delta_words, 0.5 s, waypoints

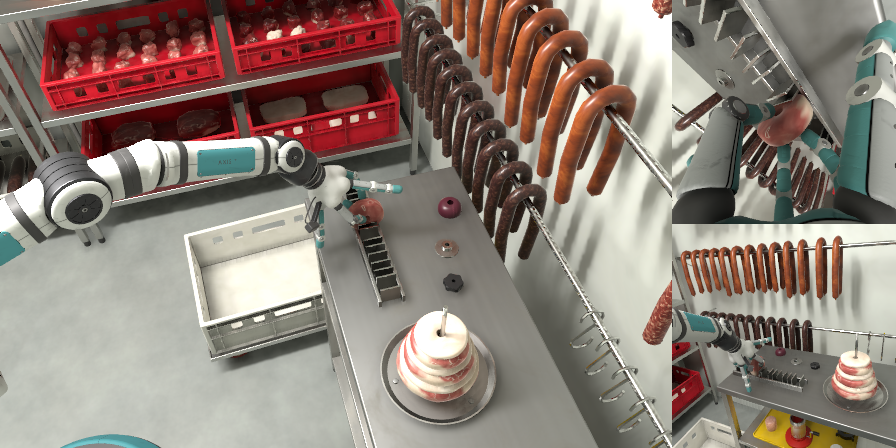R -19 1079 946, 56 82 13, -23 0 97, 46, tips 0 -31 147, 111 -36 131, 18 25 147, -18 25 146, -111 -36 131. Base. Camera 1163, -5 77 64, 100 6 0

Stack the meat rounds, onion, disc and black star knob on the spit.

R right 0 tipaway 0 close 18t500512500i502499498m494491500r506492500l498499498 B500500500
